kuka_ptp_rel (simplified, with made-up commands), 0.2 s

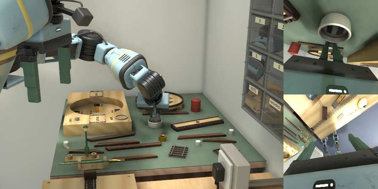R joints 136 24 -66 102 -68 115 -94, 422 -95 1119, 0 0 -100, 0 -100 0, 110. L joints 117 67 -105 97 54 -99 130, 477 564 820, -8 66 -74, -99 -13 0, 15. Torso joints 359. Base. Camera 756 -687 1316, -24 92 -31, 97 25 0

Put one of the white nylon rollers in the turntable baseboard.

L: PTP_REL {A1 0.55, A2 0.30, A3 0.48, A4 0.39, A5 0.16, A6 -0.80, A7 -0.54}
L: GRIP(11.2)
